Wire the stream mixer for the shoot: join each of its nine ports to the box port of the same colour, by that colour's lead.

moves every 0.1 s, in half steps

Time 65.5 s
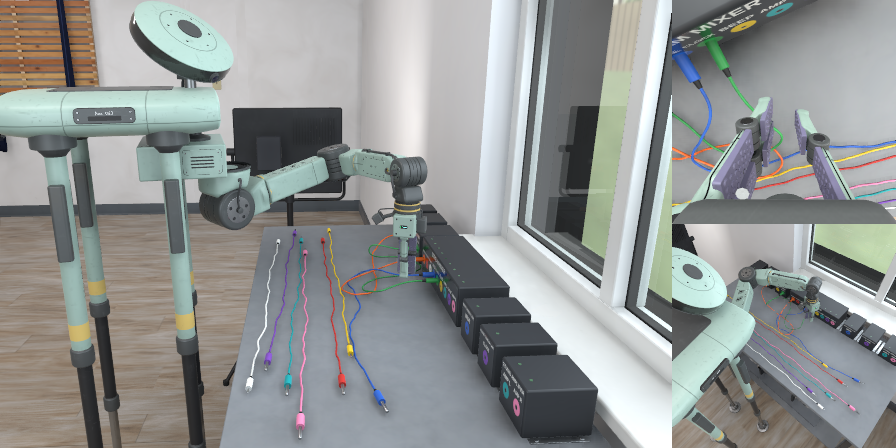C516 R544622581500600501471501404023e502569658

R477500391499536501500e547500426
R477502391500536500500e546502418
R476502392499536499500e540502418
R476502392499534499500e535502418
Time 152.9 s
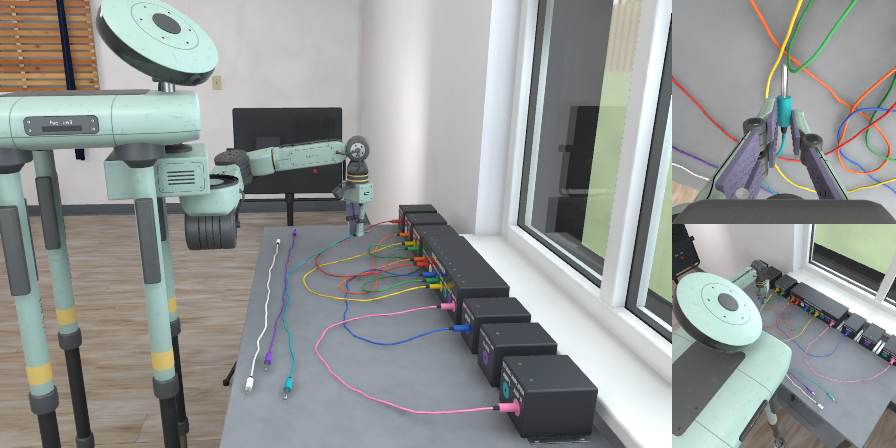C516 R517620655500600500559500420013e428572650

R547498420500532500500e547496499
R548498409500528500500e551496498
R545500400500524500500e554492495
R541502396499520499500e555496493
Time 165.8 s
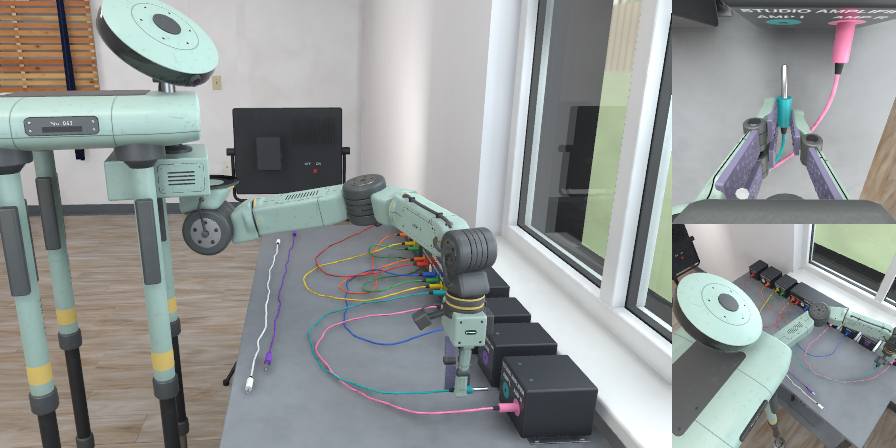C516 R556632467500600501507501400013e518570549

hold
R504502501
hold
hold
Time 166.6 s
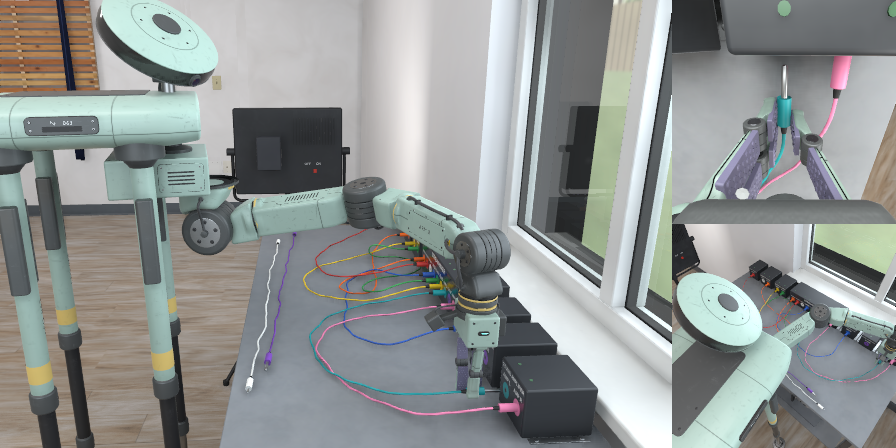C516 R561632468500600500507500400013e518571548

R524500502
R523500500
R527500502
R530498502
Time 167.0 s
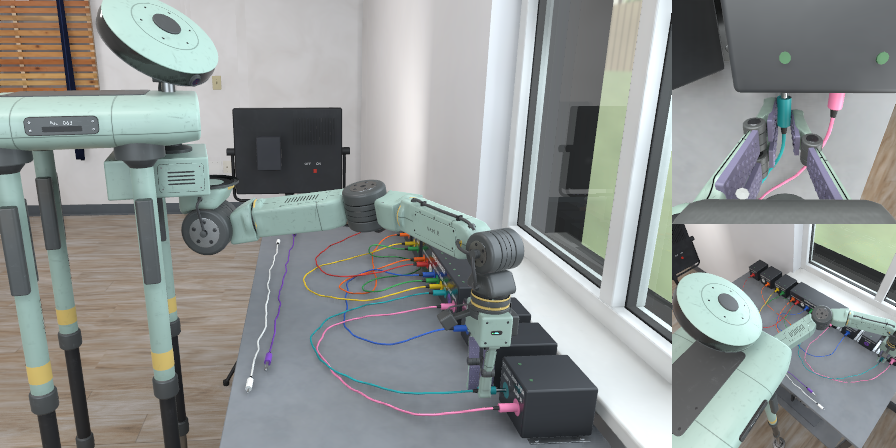C516 R566632468499600500507500400013e518572545

R531500500500500497500
R533500502
R535500502
R530500502
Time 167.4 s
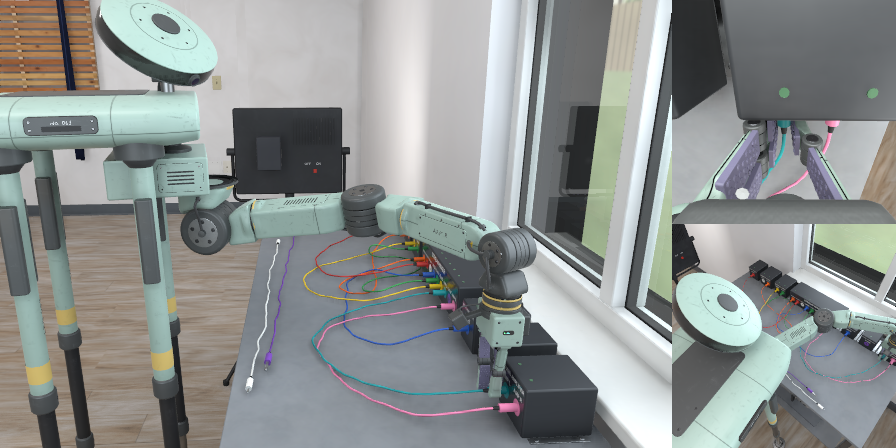C516 R570632468499600500507500400013e518574541

hold
hold
R506500500
R497498500
R494498500
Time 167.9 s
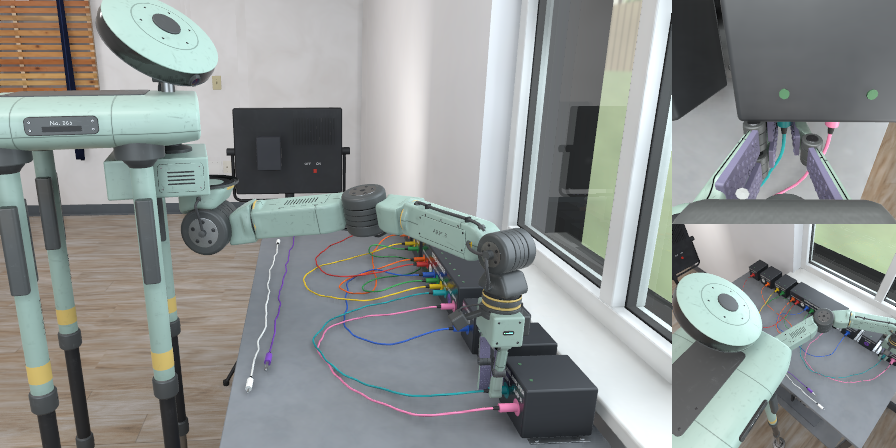C516 R570632468499600500507500400013e518574542

hold
hold
R497498500500500500510
hold
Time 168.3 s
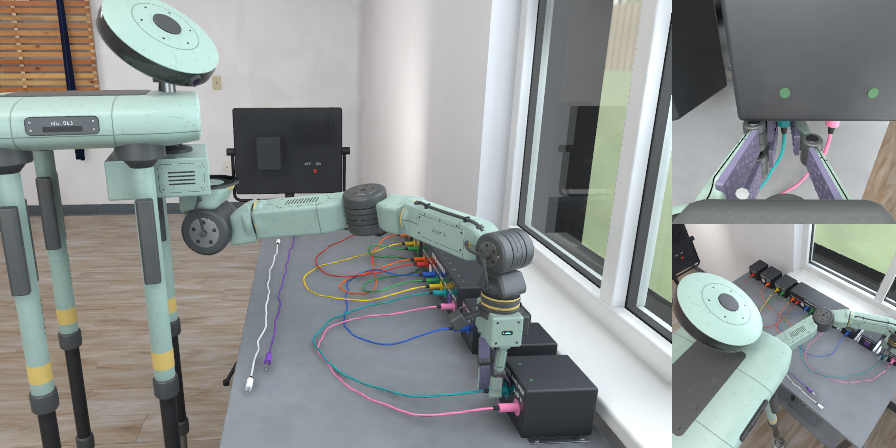C516 R570632468500600500507500400014e518573543

hold
R500500500
R500496500
R493476499
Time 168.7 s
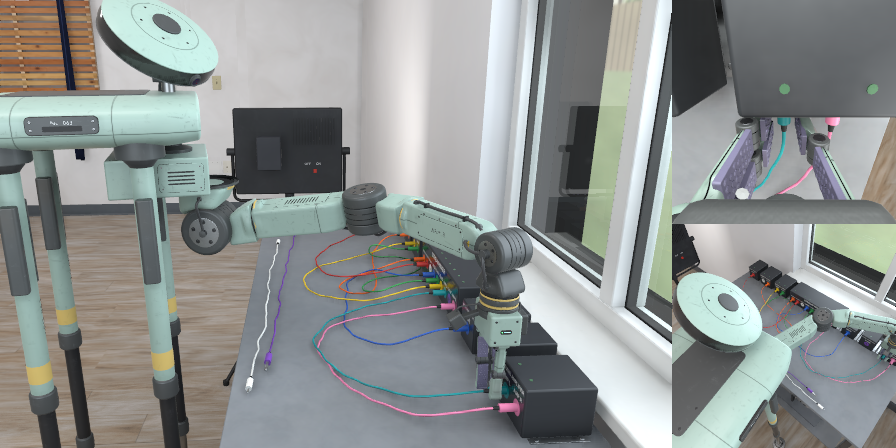C516 R570632468500600500507500400023e518573543

R480456500e497470508
R449448505500492500500e497456534
R426456519500486500500
R427474552500482503500
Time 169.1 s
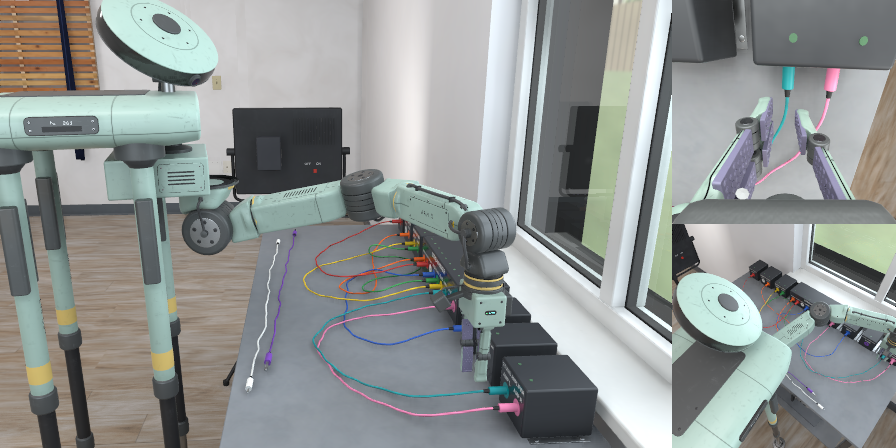C516 R561623470501600500511500401023e517566549

R441488586500480503500e497472612
R454498604500480503500e490474619
R457500607500480500500e483478617
R456498610501480501500e475482617
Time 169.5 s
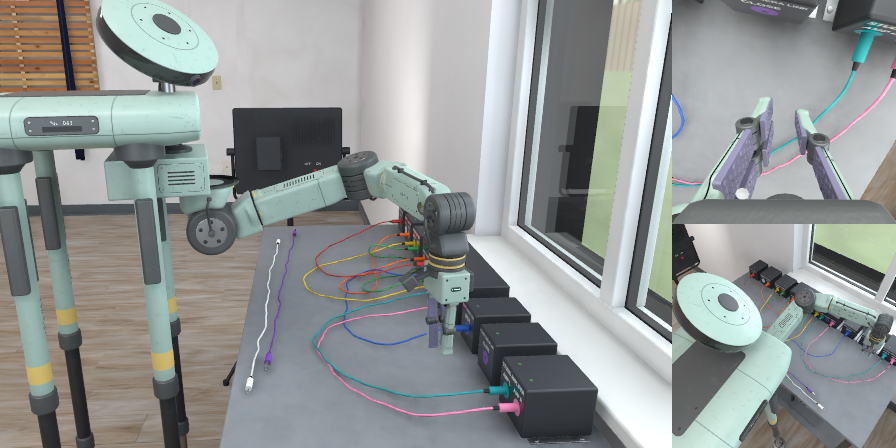C516 R551621486501600500523499403023e516560573

R456500610500480503500
R456500610500480503500e469512611
R458500608500480503500e465518607
R458498608501480501500
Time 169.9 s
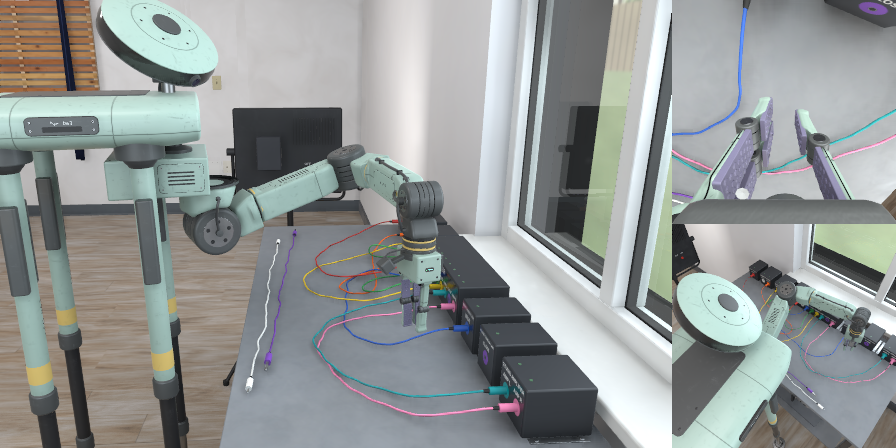C516 R541621511501600499539499408023e509561596

R458498608501480501500
R457498607501480501500
R458500606500480503500e428494590
R456500610501480501500
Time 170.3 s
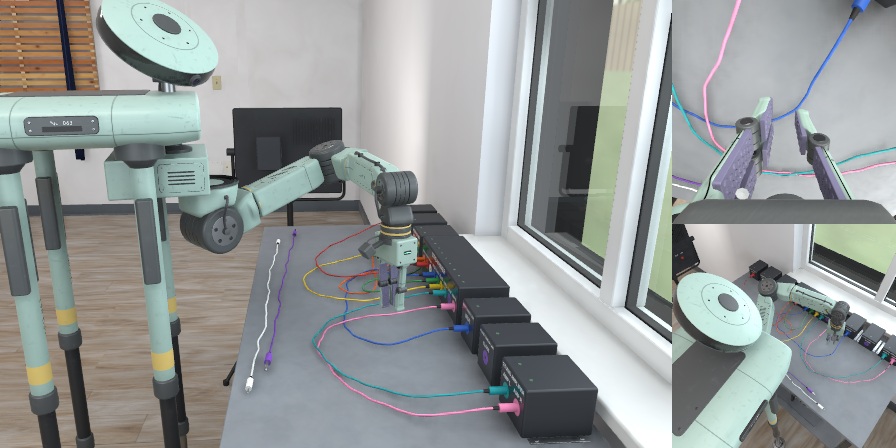C516 R532621533501600499552499414023e496560617

R458498608501480501500
R458498608501480501500
R458498608500480503500e400506575
R458498606501480501500e396502565
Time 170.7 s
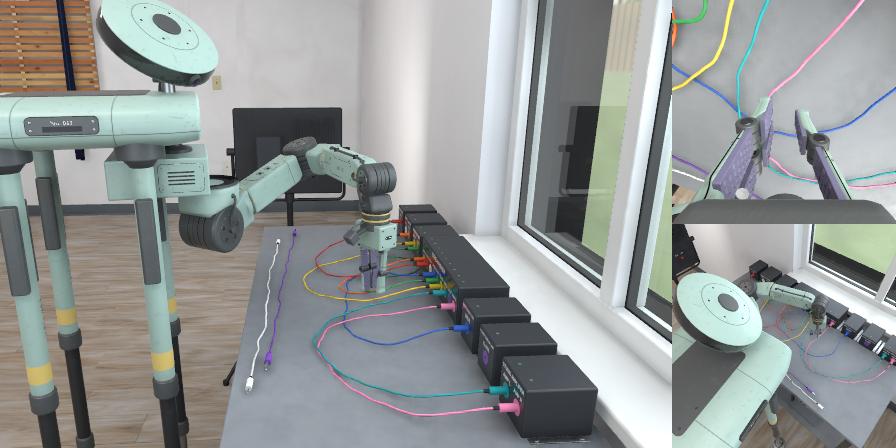C516 R523620555501600499563499422023e477561634

R457500607501480501500e391508560
R458500606501482501500e389514553
R458500608501480501500e385518546
R458498608500480500500e381518536
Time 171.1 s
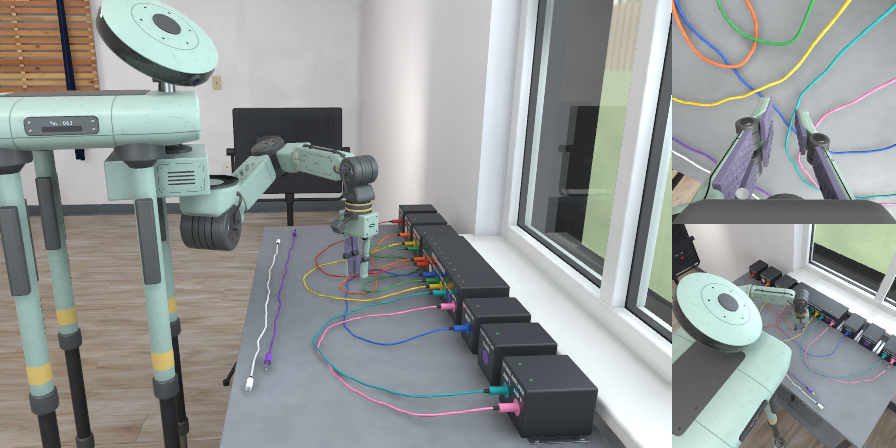C516 R514620577500600500573499432023e453564645

R456498610500480500500e375500521
R458498606501480501500e387496510
R458498606501480501500e392506505
R458498606501480501500e400514500
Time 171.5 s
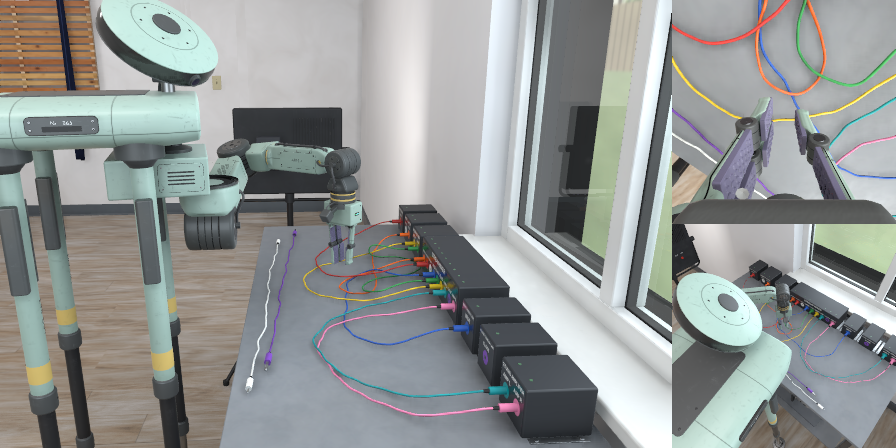C516 R505620600501600499582499443023e428566648

R458498608501480501500e407518496
R458500606501482501500e414518492
R458500606501482501500e421516488
R457500607501480501500e427514485
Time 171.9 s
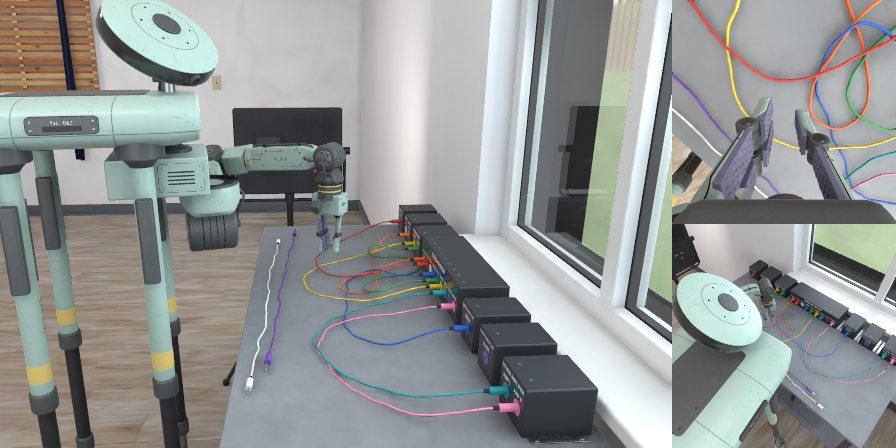C516 R496620622500600499589499455023e410569647

R457498607501480501500e438514485
R458498608503480500500e445510484
R458498606503480500500e453506484
R458498608500480500500e461506485
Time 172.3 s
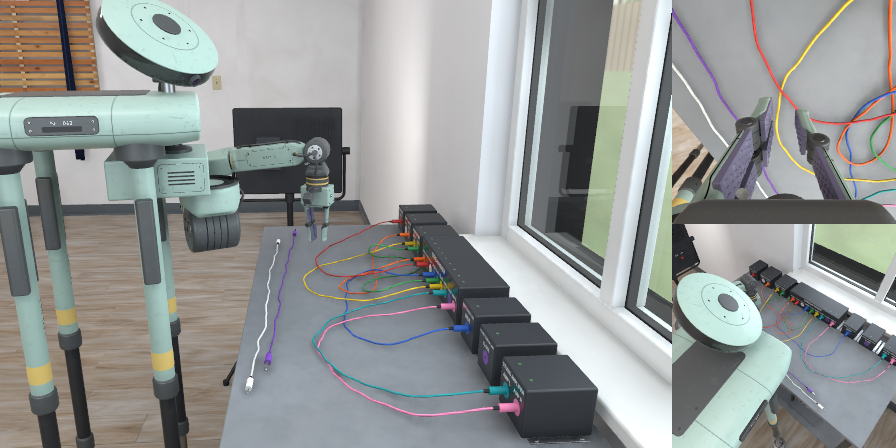C516 R488619641500600500594500467023e398572643

R457498607500480500500e469506488
R458500606501480501500e477504491
R458498606503480500500e486504494
R459498607503480500500e490502496
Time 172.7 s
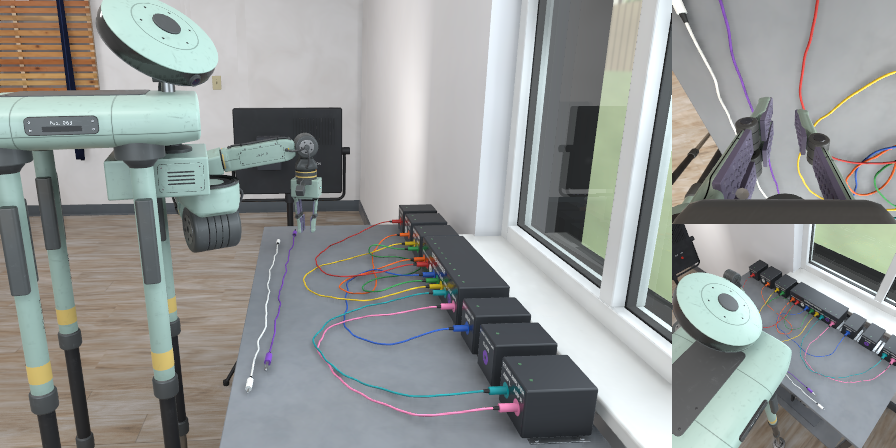C516 R478619666500600499598500482023e393573641

R458500608503480500500e500500500
R459508607501480501500e506504503
R462516601501482501500e513508507
R471520579503486500500e508510506
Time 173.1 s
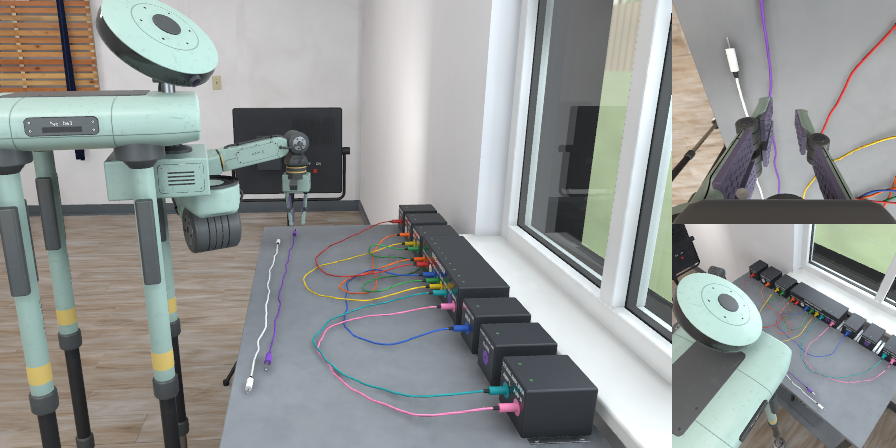C516 R470620685500600499600500495023e393575642

R478518558503488500500e507508504
R488510531
hold
R501500501
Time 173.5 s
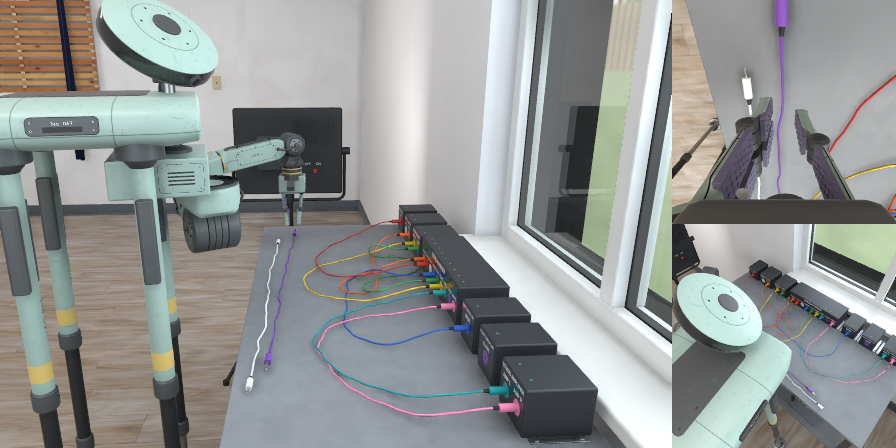C516 R466623696500600500600500501023e394576642

hold
hold
hold
B501503500
B502509500
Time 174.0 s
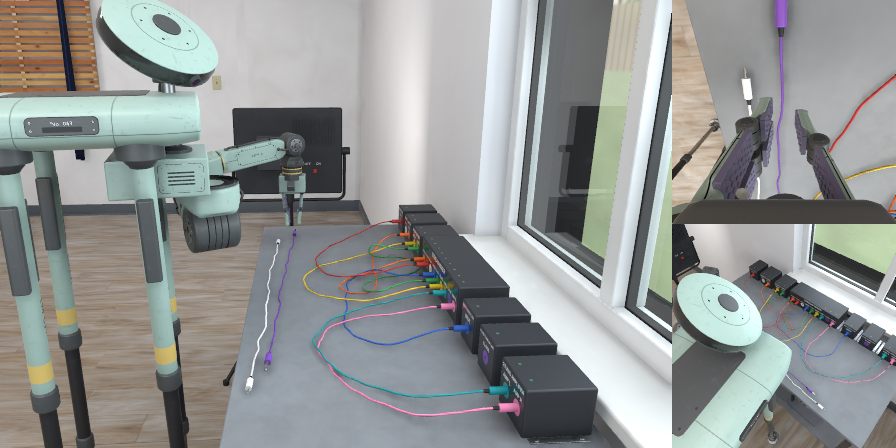C516 R466623696500600500600500501023e394576643

B503518500
B504527500
B506534500
B507536500
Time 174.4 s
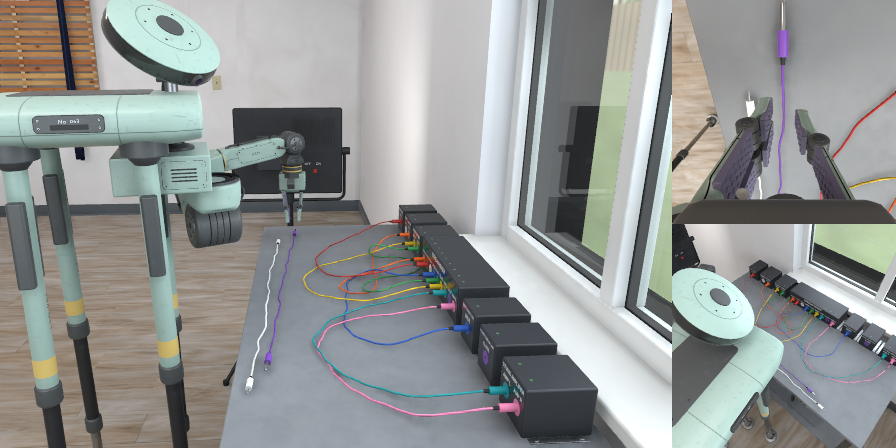C516 R465623706500600500600500501023e393576653

B506535500
B505530500
B504524501
B503515501
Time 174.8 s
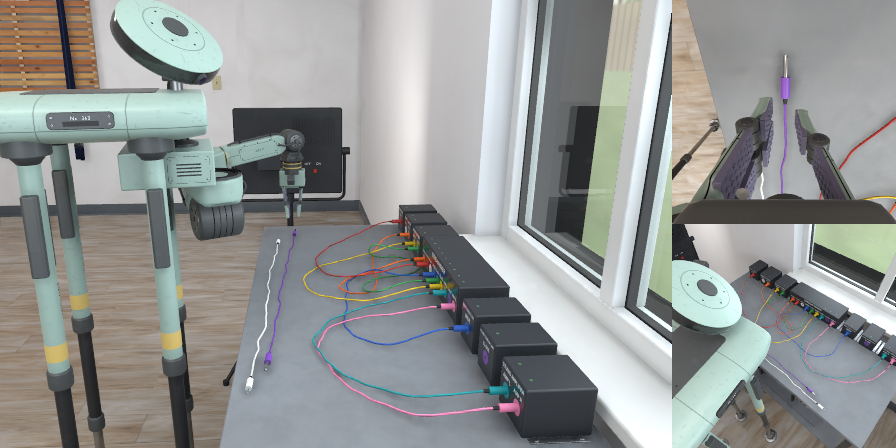C516 R464623719500600500600500501023e392576666

hold
hold
hold
hold
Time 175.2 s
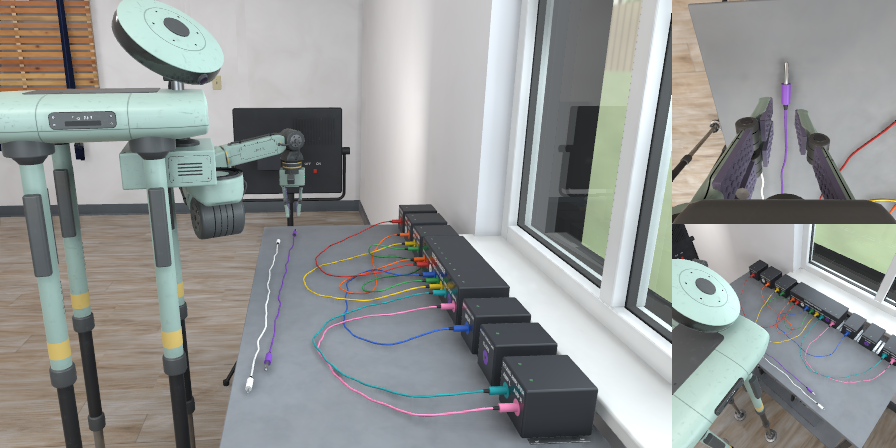C516 R464623720500600500600500501023e392576667

hold
hold
R501522499
R503546497
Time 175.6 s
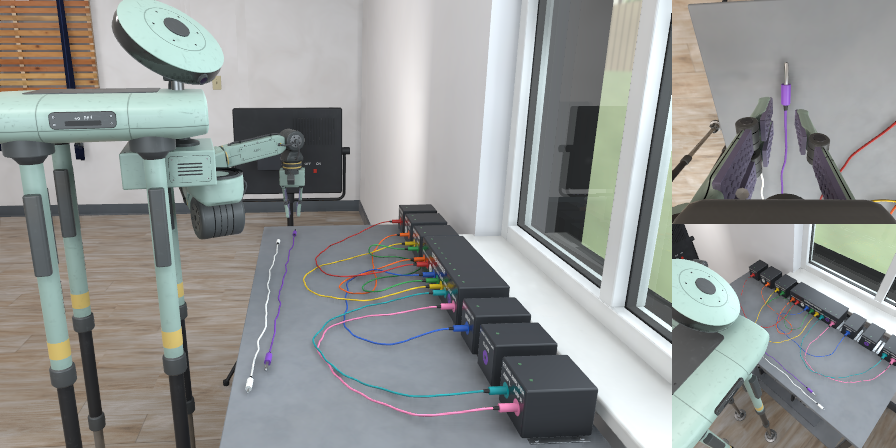C516 R464624720500600500600500502023e392576667

R503564494
R503566494e496528501
R501558496
R501544499
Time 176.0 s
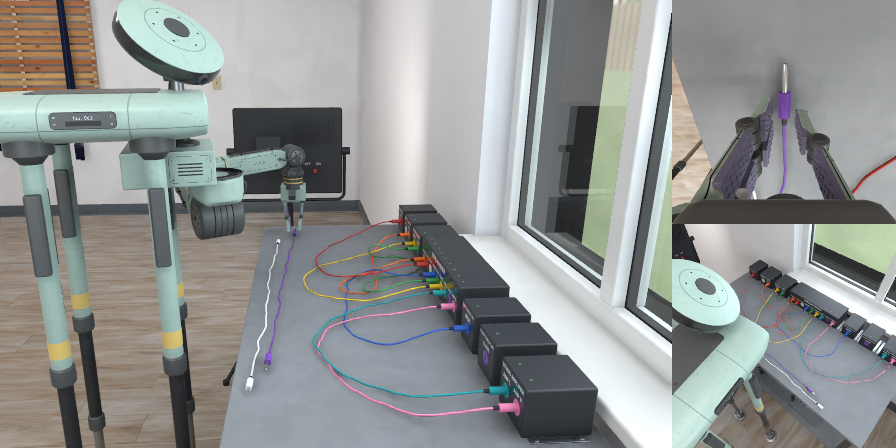C516 R465637719500600500600500502023e391583667

R501526499
hold
hold
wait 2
R500500500500502500477
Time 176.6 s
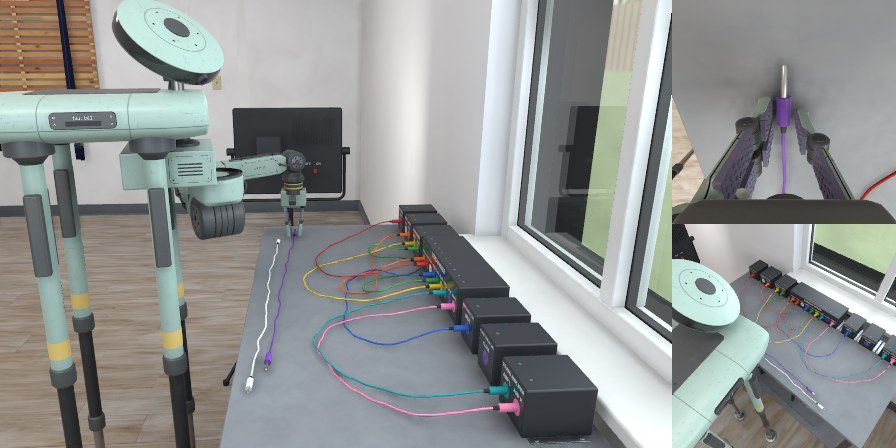C516 R465640719500600500600500502023e391585667

hold
hold
hold
hold
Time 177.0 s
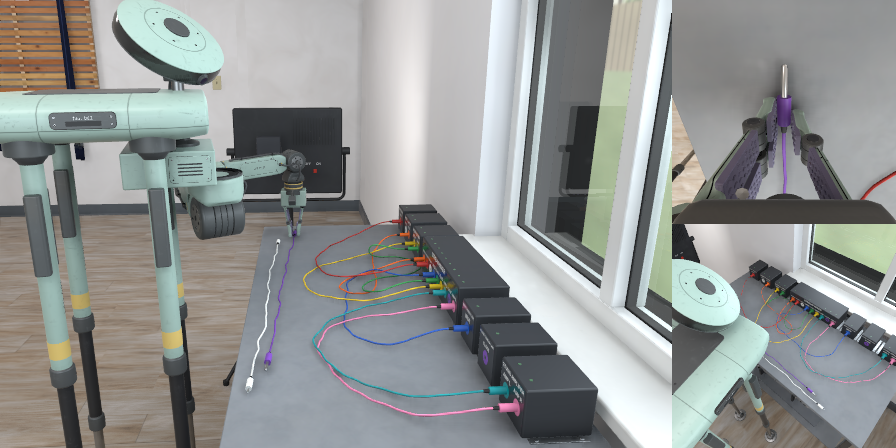C516 R465640719500600500600500501013e391585667

hold
hold
hold
hold
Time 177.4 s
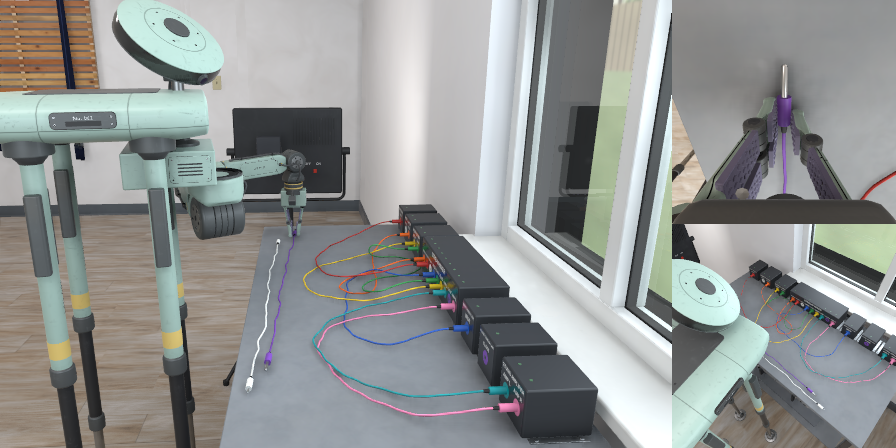C516 R465641719500600500600500501013e391585667

hold
R500488500
R500464500
R510444493500504500500
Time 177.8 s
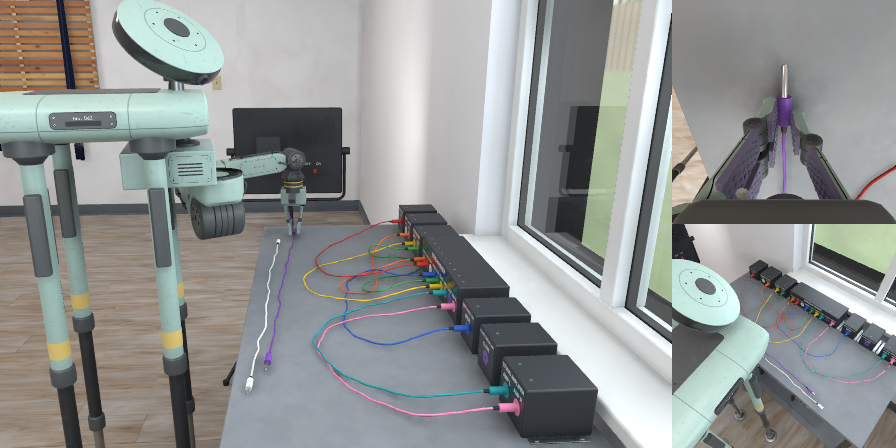C516 R465638719500600500600500501013e391583667

R526432480500512500500e514464503
R543444466499522501500e523466506
R556462457499530501500e530480510
R563480450500536500500e531490512
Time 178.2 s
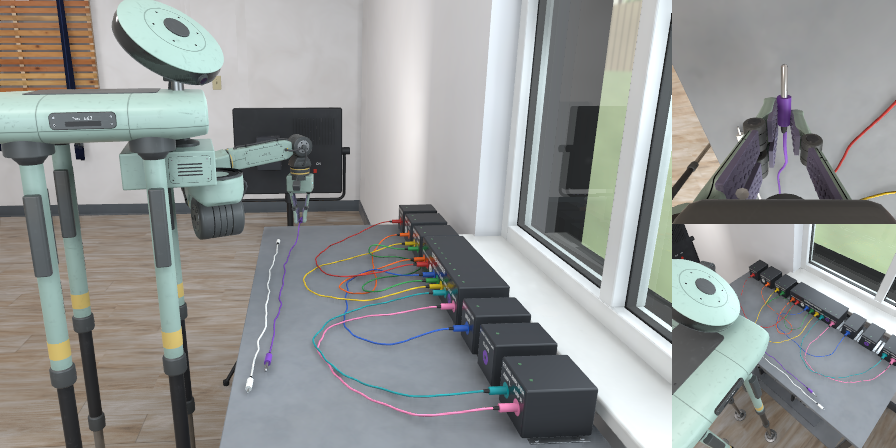C516 R473626713500600500599500487013e395577669

R568488447500540500500e534494512
R570490446500540500500e537494512
R570490446499538499500e544494513
R571488444499540499500
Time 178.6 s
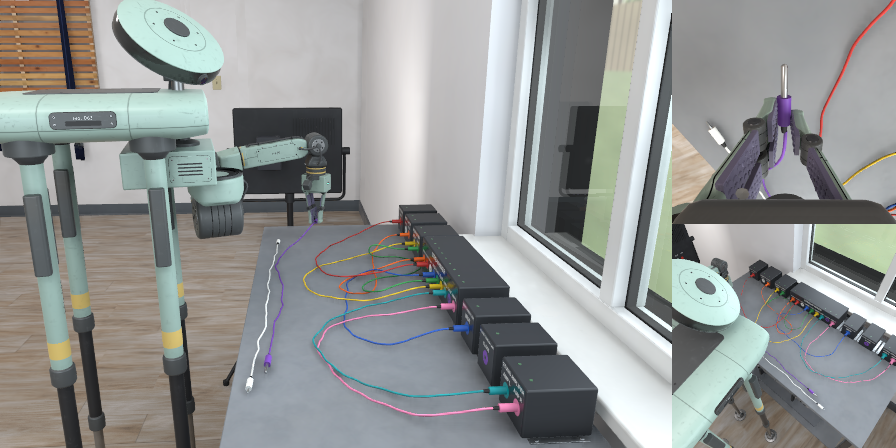C516 R487624702500600500592500460013e403576671

R571490444500540500500
R570490443500540500500
R567490443500538500500
R561492443499538499500e549494508
